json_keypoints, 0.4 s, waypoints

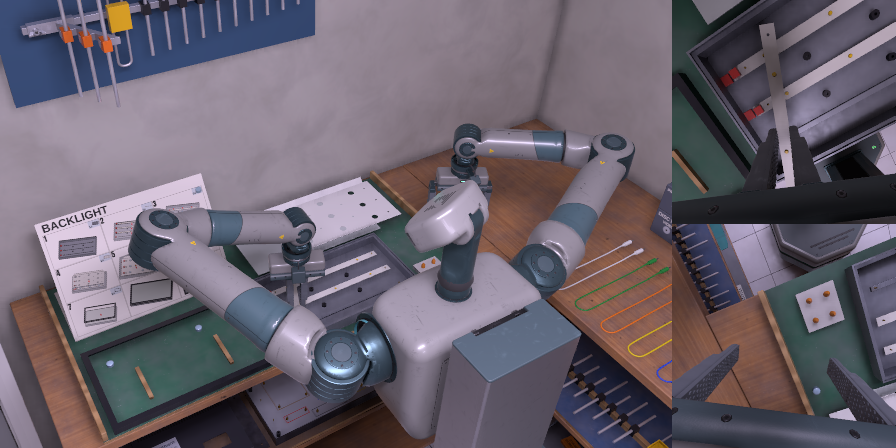R 489 -395 127, 0 0 -100, 49 87 0, 128. L 470 107 69, 0 1 -100, -37 -93 -1, 17. Base. Camera -651 701 1393, 65 -41 -64, -51 -86 2
{"right": {"points": [489.6, -395.1, 247.1, 453.0, -459.6, 127.2, 525.7, -330.7, 127.1]}, "left": {"points": [469.6, 105.5, 189.3, 463.0, 89.4, 69.1, 476.6, 123.6, 69.4]}, "base": [0.0, 0.0, 0.000]}

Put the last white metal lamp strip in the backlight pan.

{"right": {"points": [489.4, -395.0, 247.2, 452.9, -459.5, 127.3, 525.6, -330.6, 127.1]}, "left": {"points": [457.8, 10.3, 189.6, 449.8, 5.8, 69.5, 467.4, 15.4, 69.6]}, "base": [-0.2, -0.1, 0.000]}
